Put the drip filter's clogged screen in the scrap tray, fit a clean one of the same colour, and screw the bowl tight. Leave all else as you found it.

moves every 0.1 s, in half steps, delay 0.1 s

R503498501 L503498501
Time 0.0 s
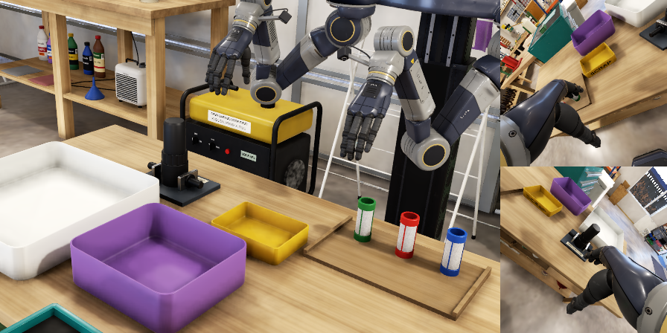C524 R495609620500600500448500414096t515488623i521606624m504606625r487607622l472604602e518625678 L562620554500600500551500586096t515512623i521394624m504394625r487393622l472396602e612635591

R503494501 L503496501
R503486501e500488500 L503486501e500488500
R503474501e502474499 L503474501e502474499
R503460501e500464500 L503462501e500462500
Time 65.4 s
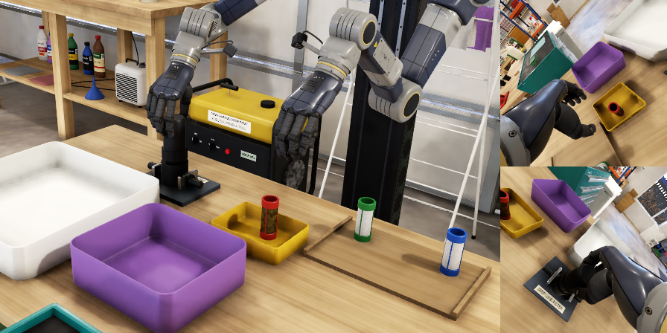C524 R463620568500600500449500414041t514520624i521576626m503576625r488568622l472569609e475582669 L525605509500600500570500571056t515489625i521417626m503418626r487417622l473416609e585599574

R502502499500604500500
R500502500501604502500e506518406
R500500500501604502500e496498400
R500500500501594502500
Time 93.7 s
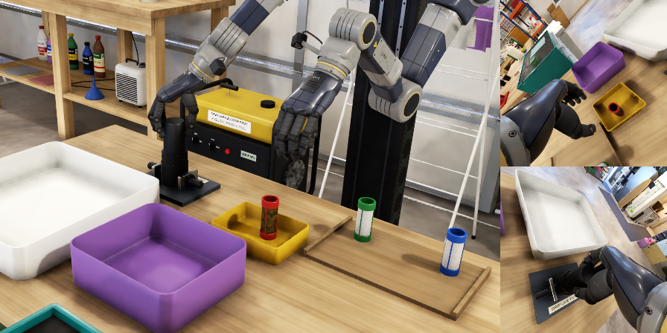C524 R463622567500600499401500489040t515520624i522574626m504576626r487567621l472570610e483594646 L525605509500600500570500571056t515489625i521417626m503418626r487417622l473416609e585599574

R502498504500508500500t503508499i499496499m500497499r500499500
R500498504502510499500t500499500i500501500m500501500r500501500l500501500
Rt500498500i500502500m500502500r500503500l500503500
R502498504t500498500i500503500m500503500r500504500l500504500
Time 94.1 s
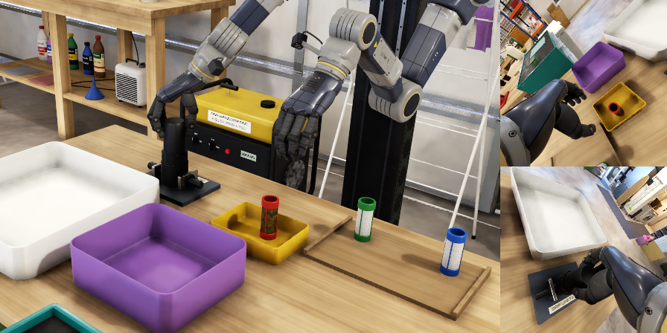C524 R462622567500600500400500492044t514517625i522576626m504577626r487567621l472571610e483594645 L525605509500600500570500572056t515489625i521417626m503418626r487417622l473416609e585599574

Rt500496500i500504500m500504500r500506500l500506500
Rt500487499i499513499m500512499r500517500l500516500
Rt500482499i499518499m500518499r500519501l500521497
R504498500t501487500i499512500m500512500r500517501
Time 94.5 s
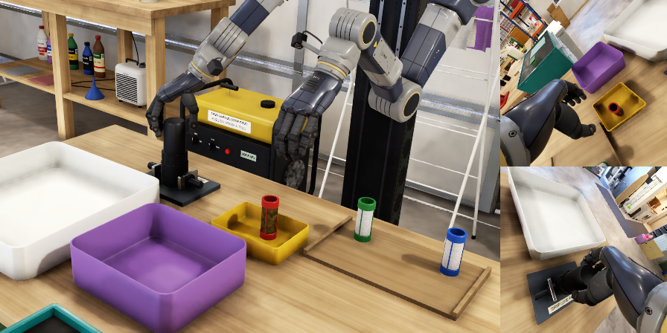C524 R462622567500600500400500493062t514508624i522586625m504587625r487580621l472585610e483594644 L525605509500600500570500571056t515489625i521417626m503418626r487417621l473416609e585599574

Rm500504500r500511500
hold
hold
Rt500501500
hold
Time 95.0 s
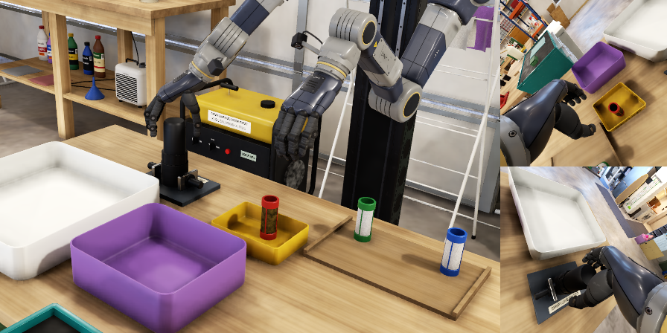C524 R463622567500600500400500493080t515499624i521594625m504594625r487595622l473593608e483594644 L525605509500600500570500571056t515489625i521417626m503418626r487417622l473416609e585599574

R501492502
R501470502
R501446502
R502428508501498502500
R499424521501494502500e472474498
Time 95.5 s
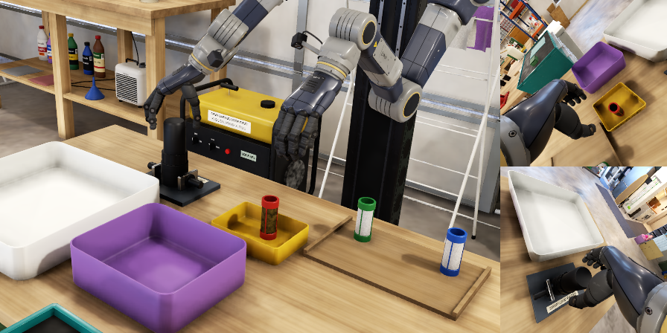C524 R462616568500600500400500493079t515500624i521594625m504594625r487595622l473593608e481592643 L525605509500600500570500571056t515489625i521417626m503418626r487417622l473416609e585599574

R492438548500484500500e481484538
R484458572500474500500e496498575
R482470582500470500500e507506588
R485474578500472500500e513506582
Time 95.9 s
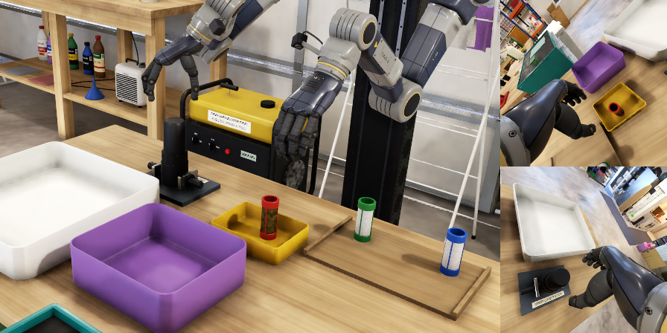C524 R460602577500600500402500482079t515500624i521594625m504594625r487595622l473593608e478589651 L525605509500600500570500571056t515489625i521417626m503418626r487417622l473416609e585598574

R489480561500478500500
R493486541500484500500
R497492521
hold
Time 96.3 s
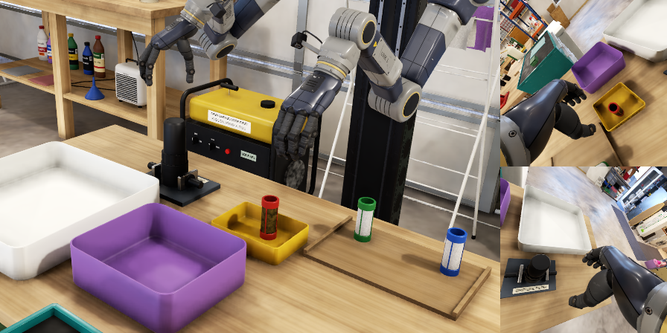C524 R457598591500600500406500465079t515500624i521594625m504594625r487595622l473593608e482590666 L525605509500600500570500571056t515489625i521417626m503418626r487417622l473416609e585599574

hold
hold
hold
hold
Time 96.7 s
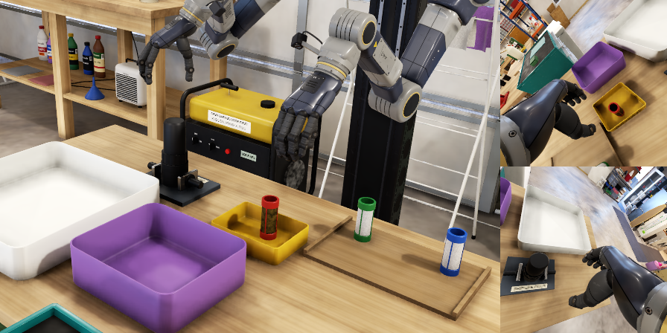C524 R457598591500600500407500464079t515500624i521594625m504594625r487595622l473593608e482590666 L525605509500600500570500572056t515489625i521417626m503418626r487417622l473416609e585599574

hold
hold
hold
hold
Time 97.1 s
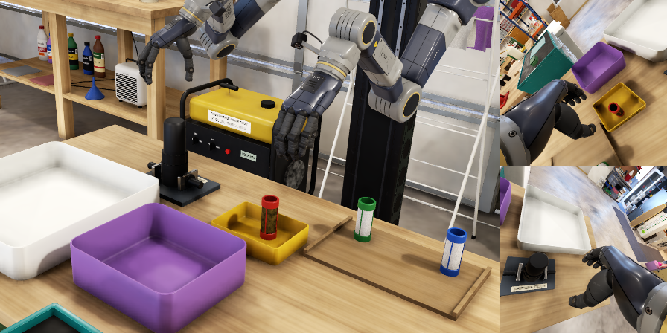C524 R457598591500600500407500464079t515500624i521594625m504594625r487595622l473593608e482590666 L525605509500600500570500571056t515489625i521417626m503418626r487417622l473416609e585599574

hold
hold
hold
hold
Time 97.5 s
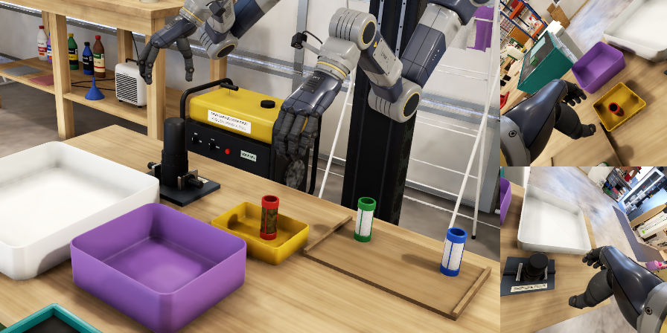C524 R457598591500600500407500464079t515500624i521594625m504594625r487595622l473593608e482590666 L525605509500600500570500571056t515489625i521417626m503418626r487417621l473416609e585599574

done
